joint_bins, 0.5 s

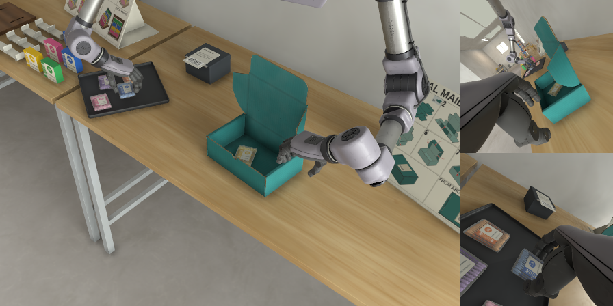R joints -44 59 68 -88 77 11, 37 -517 871, -3 3 -100, -67 74 5, 47, tips 14 15 124, 23 77 125, 5 78 125, -14 78 122, -34 74 110. L joints -8 21 99 -109 105 79, 265 164 987, -10 -24 -97, 35 90 -26, 52, tips 15 -13 124, 23 -80 126, 5 -80 125, -14 -81 122, -35 -81 109. Torso joints 626. Base. Camera 1239 416 1915, -67 -31 -67, -42 91 0

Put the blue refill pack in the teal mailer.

118 134 186 149 146 186 84 128 128 128 128 128 128 128 128 128 128 128 128 128 128 128 128 128 128 128 128 128 138 128 128 128 128 128 128 128 128 128 128 128 128 128 128 128 128 128 128 128
